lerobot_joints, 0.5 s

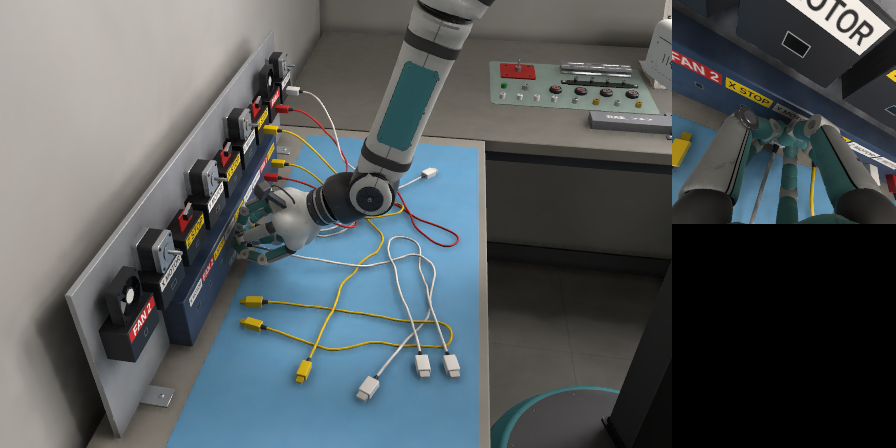R joints 8 75 87 12 -43 111, 772 -137 55, 83 -27 -49, -47 -80 -37, 7, tips 0 -9 140, 0 1 134, 8 8 141, 0 14 142, -9 -12 141. Torso joints 896. Camera 723 708 688, -10 -80 -59, -99 14 -1
{"j1.pos": 8.1, "j2.pos": 75.5, "j3.pos": 87.0, "j4.pos": 12.3, "j5.pos": -43.5, "j6.pos": 110.7, "grip.pos": 5, "thumb_x.pos": 0.0, "thumb_y.pos": -9.1, "thumb_z.pos": 139.6, "index_x.pos": 0.4, "index_y.pos": 0.9, "index_z.pos": 134.0, "middle_x.pos": 8.0, "middle_y.pos": 8.2, "middle_z.pos": 140.7, "ring_x.pos": 0.0, "ring_y.pos": 14.3, "ring_z.pos": 141.9, "little_x.pos": -9.1, "little_y.pos": -12.1, "little_z.pos": 141.0, "t1.pos": 895.9}

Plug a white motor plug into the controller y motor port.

{"j1.pos": 8.4, "j2.pos": 76.2, "j3.pos": 85.3, "j4.pos": 11.9, "j5.pos": -42.7, "j6.pos": 110.9, "grip.pos": 18, "thumb_x.pos": 0.0, "thumb_y.pos": 15.3, "thumb_z.pos": 120.7, "index_x.pos": -15.0, "index_y.pos": 4.9, "index_z.pos": 125.5, "middle_x.pos": -14.5, "middle_y.pos": -20.3, "middle_z.pos": 109.0, "ring_x.pos": 16.1, "ring_y.pos": -22.2, "ring_z.pos": 105.7, "little_x.pos": 24.7, "little_y.pos": 9.9, "little_z.pos": 104.6, "t1.pos": 895.3}
